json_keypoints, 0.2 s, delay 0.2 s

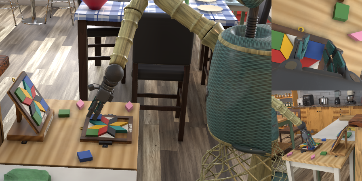R 724 -57 56, 43 2 -90, 3 -100 0, 53. Camera 441 1729 1021, 4 -90 -42, -100 -6 3
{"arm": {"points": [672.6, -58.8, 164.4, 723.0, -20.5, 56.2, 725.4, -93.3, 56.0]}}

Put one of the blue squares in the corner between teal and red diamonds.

{"arm": {"points": [672.9, -59.5, 160.4, 723.4, -26.0, 52.1, 725.5, -89.0, 52.0]}}
